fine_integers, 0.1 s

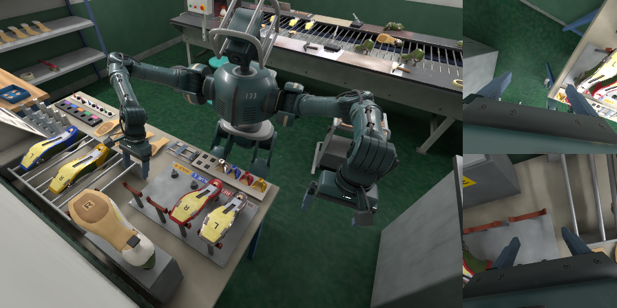R 509 -245 980, 31 -6 -95, -20 -98 -1, 84. L 535 393 1127, 0 0 -100, 0 -100 0, 110. Base. Camera 881 250 1620, -65 -22 -72, -35 94 3
50898,-24502,97994,30595,-3148,5011,8398,53456,39271,112663,31404,11,3,11000,0,0,0

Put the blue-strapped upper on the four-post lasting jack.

52052,-29721,98297,30640,-3134,4454,8398,53451,39285,112658,31402,9,3,11000,-24,-5,0
